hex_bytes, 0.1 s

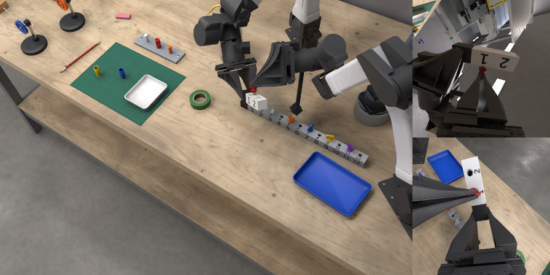R 13 932 764, 12 67 -73, -92 -20 -34, 24. L 33 882 754, -96 -15 -22, 27 -56 -78, 2. Camera 1070, -8 82 56, 100 10 0

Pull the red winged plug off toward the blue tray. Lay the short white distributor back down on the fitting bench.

800800800800800800CF07F28087DC8087ED7E0FFF
